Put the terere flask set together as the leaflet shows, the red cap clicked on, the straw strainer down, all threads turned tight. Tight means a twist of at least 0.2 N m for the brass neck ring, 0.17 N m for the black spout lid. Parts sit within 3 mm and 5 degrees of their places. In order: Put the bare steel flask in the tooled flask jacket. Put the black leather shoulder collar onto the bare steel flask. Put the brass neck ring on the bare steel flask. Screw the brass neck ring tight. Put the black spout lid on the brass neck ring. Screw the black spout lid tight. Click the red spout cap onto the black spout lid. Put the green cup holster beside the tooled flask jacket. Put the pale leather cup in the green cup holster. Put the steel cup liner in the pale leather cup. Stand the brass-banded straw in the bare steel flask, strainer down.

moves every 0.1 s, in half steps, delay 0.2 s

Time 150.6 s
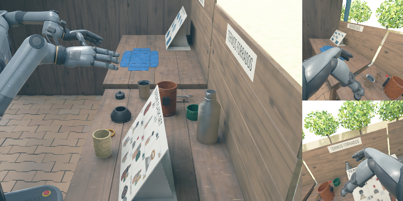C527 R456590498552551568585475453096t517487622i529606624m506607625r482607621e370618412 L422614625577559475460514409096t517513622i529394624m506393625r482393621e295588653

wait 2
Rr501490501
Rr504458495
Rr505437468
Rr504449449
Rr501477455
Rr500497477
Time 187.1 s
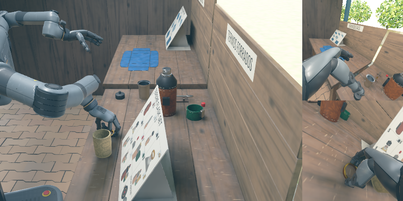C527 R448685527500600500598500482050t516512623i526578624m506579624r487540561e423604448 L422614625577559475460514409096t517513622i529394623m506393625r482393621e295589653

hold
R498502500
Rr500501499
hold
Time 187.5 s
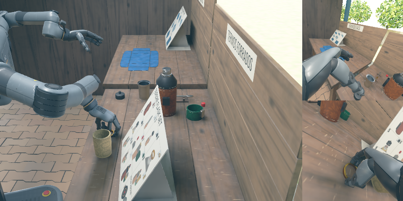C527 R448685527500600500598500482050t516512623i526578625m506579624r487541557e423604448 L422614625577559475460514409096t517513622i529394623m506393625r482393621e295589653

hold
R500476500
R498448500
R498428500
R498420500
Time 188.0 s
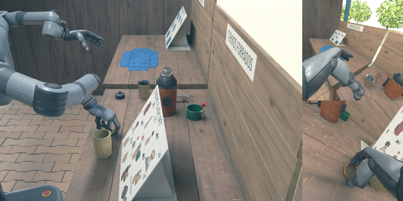C527 R448682527500600500598500482050t516512623i526578625m506579624r487542557e423604448 L422614625577559475460514409096t517513622i529394623m506393625r482393621e295589653

R500416500
R500414500
R498412500
R498412500
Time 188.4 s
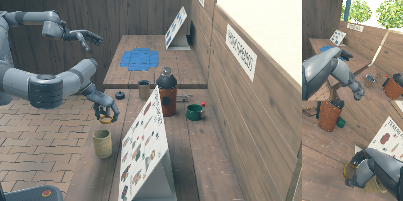C527 R448665528501600500598500482050t516512623i526578625m506579624r487542557e422595445 L422614625577559475460514409096t517513622i529394623m506393625r482393621e295589653

R498412500
R500414500
R500414500
R498420500
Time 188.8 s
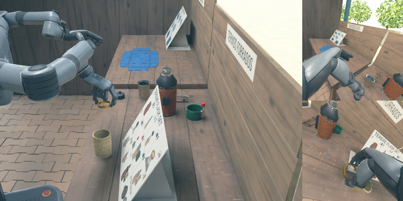C527 R448645528501600500598499482050t516512623i526578625m506579624r487542557e420587443 L422614625577559475460514409096t517513622i529394623m506393625r482393621e295589653

R498448500
R500482500t505534493r500501500
hold
hold
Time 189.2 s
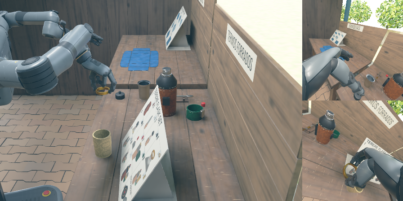C527 R448632528500600500598500482050t516512623i526578625m506579624r487542557e419581442 L422614625577559475460514409096t517513622i529394623m506393625r482393621e295589653

R500500500 L500498500
R500490500e502496500 L498490500e500486500
R500474500e502480500 L498476500e500470500
R500460500e500460500 L500462500e500458500
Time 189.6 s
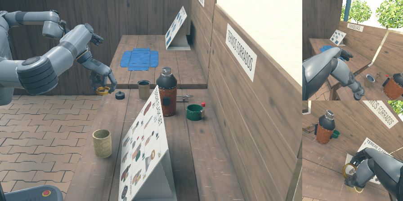C527 R448632528500600500598500481051t517512624i526578625m506579624r486543557e419581442 L422614625577559475460514409096t517513622i529394623m506393625r482393621e295589653

R498450500e498454500 L500450500e500460500
R498450500e498458500 L500450500e500462500
R500460500t502534492e500466500 L500460500e500466500
R500466500e500468500 L500466500e500468500
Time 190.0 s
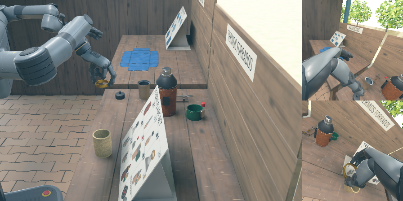C527 R448623528500600500598500481051t517512624i526578625m506579624r486543557e419574442 L422604625577559475460514409096t517513622i529394623m506393625r482393621e295581653

R500468500e500466500 L500468500e500468500
R500466500e500464500 L498466500e500466500
R500464500e500464500 L498464498e500462500
R498472500e500468500 L500472498e502462502
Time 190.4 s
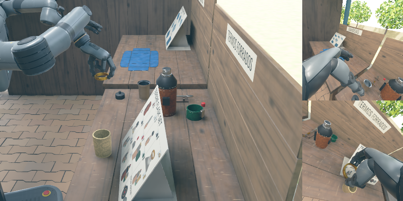C527 R448615528500600500598500481050t516512624i526578625m506579624r486543557e419567442 L422597625577559475460514409096t517513622i529394623m506393625r482393621e295574653

Re500480500 L500488500e500476502
hold
hold
hold
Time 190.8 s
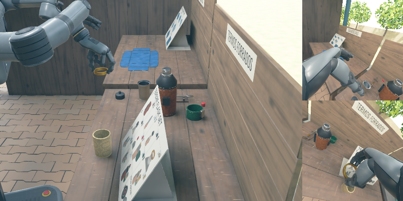C527 R448611527500600500598500481050t516512624i526578625m506579624r486543557e419560442 L422592625577559475460514409096t517513622i529394623m506393625r482393621e295567653

hold
B501500500
B510500500
B524500500
B539500500
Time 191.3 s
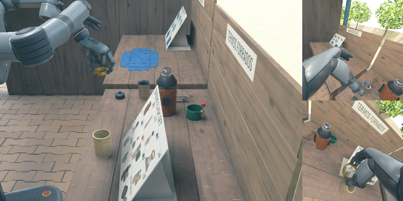C527 R448610528500600500598500481050t516512624i526578625m506579624r486543557e420560443 L422592625577559475460514409096t517513622i529394623m506393625r482393621e297567654

R514506504 B549500500
B555500500
B554500499
B548500499
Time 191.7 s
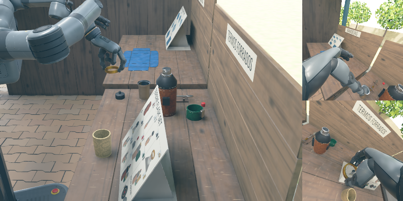C527 R462610532501600500598499481050t516512624i526578625m506579624r486543557e433560447 L436592629577559475460514409096t517513622i529394623m506393625r482393621e310567658

B537500500
B523500500
hold
hold
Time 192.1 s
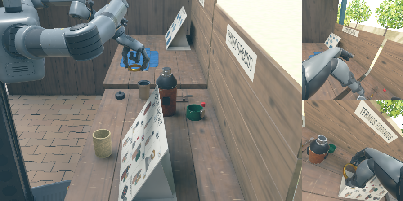C527 R483611539500600500598500481050t516512624i526578625m506579624r486543557e453560454 L457593636577559475460514409096t517513622i529394623m506393625r482393621e329567665

hold
hold
hold
hold
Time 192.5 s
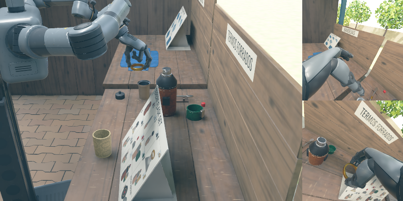C527 R483610539500600500598500481050t516512624i526578625m506579624r486543557e455560454 L457592636577559475460514409096t517513622i529394623m506393625r482393621e331567665

hold
hold
hold
Rt504534493i499483497 Lt500502499i500497498m500499499
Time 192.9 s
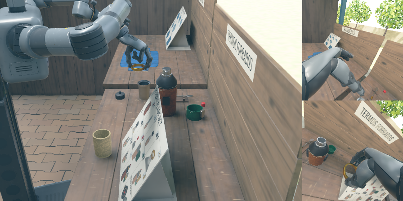C527 R484611540500600500598500481050t516512624i526578625m506579624r486543557e455560454 L458593637577559475460514409096t517513622i529394623m506393625r482393621e331567665

Lt500509496i501489495m500493497r500497498
Lt500516491i502481488m500485491r499489494
Lt500521486i503478484m500483488r498485491
Lt500516488i502487488m500484487r498484489
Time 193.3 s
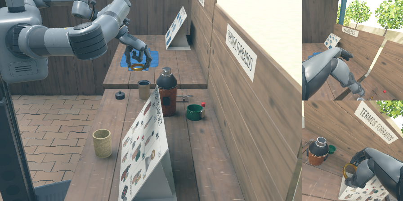C527 R484611539500600500598500481050t516512624i526578625m506579624r486543557e454560454 L458592637577559475460514409096t517515621i529392623m506391623r482392621e331567665

Li501493493m500489491r499491492
Lr499494494
Lt498518490r499494495
Lt498519490
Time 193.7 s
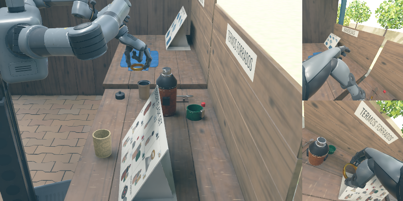C527 R484611539500600500598500481051t517512624i526578625m506579624r486543557e454560454 L458592637577559475460514409096t519518617i532371607m506370608r480375608e331567665

hold
hold
Lt500501498
hold
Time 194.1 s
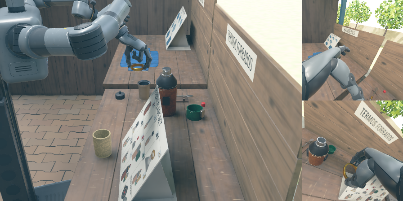C527 R484611539500600500598500481051t517512624i526578625m506579624r486543557e454560454 L458592637577559475460514409096t517536607i532370607m506369608r479369604e331567665

R502500502500498500500 L500502498500502500500t500499500i500502502m500502502r500503502
R521504528500482500500 L509524472494520498500t500494505i499508506m500507506r501508507
R547508561500460500500 L521550440488544496500t500490509i499512510m500512510r501512510
R553508569500456500500 L525556436486548494500t500492508i500501501m500501500r501506504
R545506557500464500500 L523546448488540494500t500490506i500506503m500503501r501506504e528462503
R535504547500468500500 L519538456490532496500t500501500i500504503m500504503e532472507
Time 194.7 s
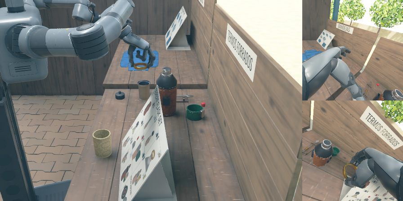C527 R488611546500600500600500496051t517512624i526578625m506579624r486543557e457562457 L460597630573556461446511416096t517531611i531377613m506375613r480376611e332567666

R533502545502468500500 L517538458490530498500t500498500i499504503m500504503e532516513
R537504551502466500500 L525542460490530498500i500502502m500504504e538564517
R543504559502462500500 L537550459490530498500t500495503i500504502m500502501
R545506561500462500500 L543552461492528498500t500504498i500501500m500500501
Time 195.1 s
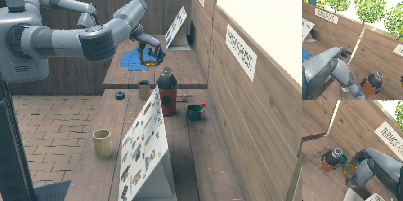C527 R497613557500600499598500521051t517512624i526578625m506579624r486543557e460564463 L464606619561550439427507432096t517526616i530382616m506380616r481382614e338565667

R539506549502468498500 L541546469494522498500t500501499m500501500
R531508537502472498500 L536538477496516498500t500489503i500505502m500504501
R523506532502474500500 L532534479496512500500t500498501i500501501m500502501
R523506532502476500500 L534534481496512500500t500489505i500507504m500505502
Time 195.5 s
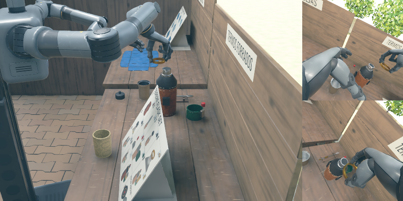C527 R506614569500600499589501546051t517512624i526578625m506579624r486543557e463568470 L472617611549545425415504447096t517526616i530384617m506381618r481382615e350576670

R525522532502470500500 L546542483496512500500t500505498i500496499m500498500
R525544530500462500500 L558554481496514500500
R521552526500464500500 L566564475496516502500t500507496
R514532516502478498500 L577570471496518502500
